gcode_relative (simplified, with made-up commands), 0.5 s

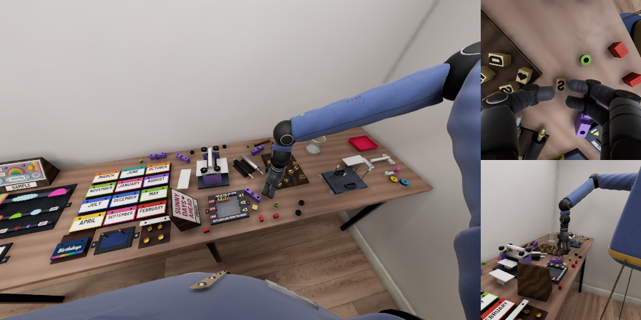R 590 -68 49, 0 0 -100, -94 35 0, 17, tips 0 -21 159, 15 19 160, -15 19 160. Base. Camera 135 9 762, 66 12 -74, 18 -98 0

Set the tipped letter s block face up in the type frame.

G91 G1 X0.0 Y0.8 Z-21.6 A-0.2 B0.0 C0.0 S16.6
